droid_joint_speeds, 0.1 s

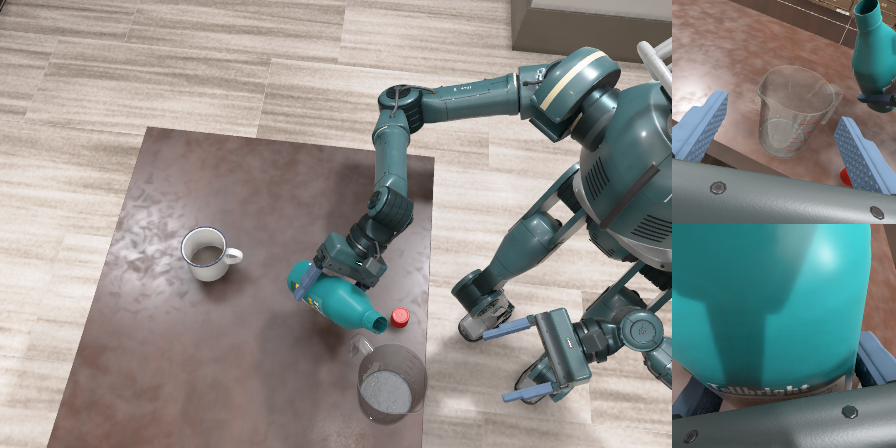R joints 68 42 -57 96 -136 72 -11, 645 -214 140, 75 7 -66, 58 -57 59, 82. L joints 81 48 -74 129 -151 60 66, 515 66 227, 85 -44 -31, -46 -89 0, 88. Torso joints 348. Camera 911 112 1197, -32 -36 -88, -78 62 3

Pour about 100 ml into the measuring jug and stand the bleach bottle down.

[0.00, 0.00, 0.00, 0.00, 0.00, 0.00, 0.00, 0.33, 0.00, 0.00, 0.00, 0.00, 0.00, 0.00, 0.00, 0.20, 0.000]
